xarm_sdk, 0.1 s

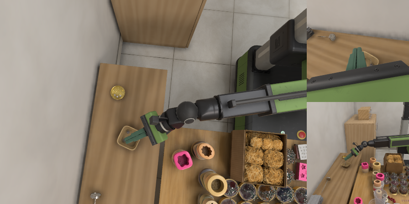R 324 -822 103, 43 -75 -50, -87 -50 0, 0. Camera 314 -737 964, -17 -1 -99, -11 99 1
arm.set_servo_cartesian([323.7, -822.2, 103.3, 179.9, -59.7, -60.0])
arm.set_gripper_position(2)

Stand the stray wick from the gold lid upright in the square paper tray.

arm.set_servo_cartesian([323.7, -822.5, 94.5, 180.6, -57.7, -60.6])
arm.set_gripper_position(0)
